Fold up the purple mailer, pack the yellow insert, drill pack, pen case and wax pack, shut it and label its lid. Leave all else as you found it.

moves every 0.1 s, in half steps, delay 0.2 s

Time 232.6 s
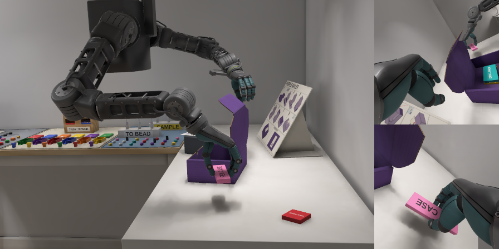C510 R521584535500600500600500502031t516525624i521570625m504571625r487571622e415534563 L554551657511591459474542587029t515475625i521431625m504432625r487431621e526500784

R459474602500518500500
R463476604503516500500
R478482604501514502500
R498490604501514502500
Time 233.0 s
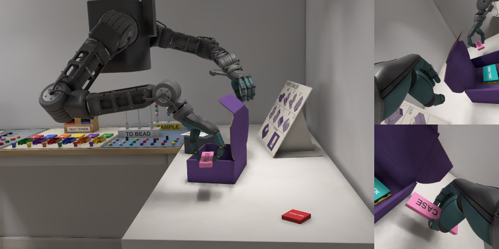C510 R512578555501600500599499489031t516525624i521570625m504571625r487571622e402537575 L554551657511591459474542587029t515475625i521431625m504432625r487431621e526501784

R521500603500514500500
R535508605500512500500
R542512604501510502500
R544514600501510502500
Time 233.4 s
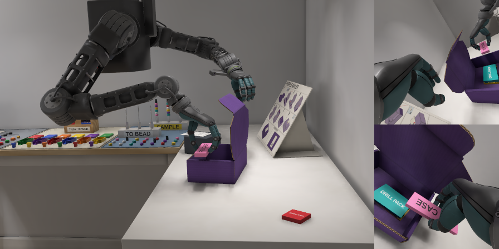C510 R513577576501600500598500479031t516525624i521570625m504571625r487571622e399542586 L554551657511591459474542587029t515475625i521431625m504432625r487431621e526501784

R539522587500508500500
R531532570500506500500
R517548543502504499500
R508558519
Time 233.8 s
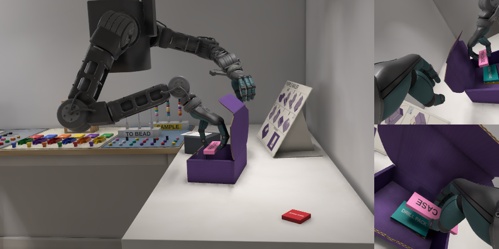C510 R521580595500600500596500473031t516525624i521570625m504571625r487571622e408551594 L554551657511591459474542587029t515475625i521431625m504432625r487431621e526501784

R499562506
R498556501500500500500
R500542500
R500530500
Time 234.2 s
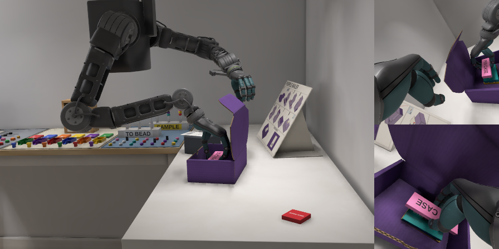C510 R522592599500600501596500472031t516525624i521570625m504571625r487571622e409553599 L554551657511591459474542587029t515475625i521431625m504432625r487431621e526501784

R500518500
R500510500
hold
Rt500513497i499493499r501498499
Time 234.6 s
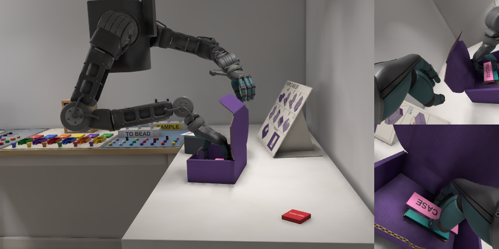C510 R523597599501600501596500472031t516524624i521570625m504571625r487571622e408553600 L554551657511591459474542587029t515475625i521431625m504432625r487431621e526501784

hold
hold
R500500500500500500500
Rr500499500
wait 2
Rt500508498i500495499m500498499r500499500
Rt500501500i500499500m500499500r500499500
Rt500498500i500502500m500502500r500502500
Rt500497500i500504500m500504500r500504500
Rt500493500i500509500m500508500r500509500
Rt500480500i500519500m500521500r500516500
